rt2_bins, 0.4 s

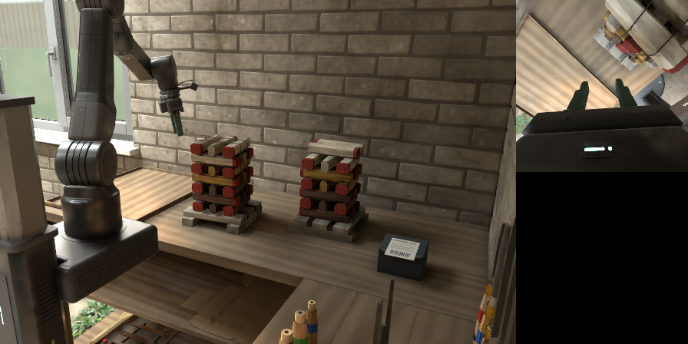R 543 91 306, 12 -10 -99, -63 -78 0, 47. Base. Camera -689 -893 625, 84 45 -29, 48 -88 1

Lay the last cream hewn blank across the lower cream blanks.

0 108 193 92 132 133 158 146 128 128 128
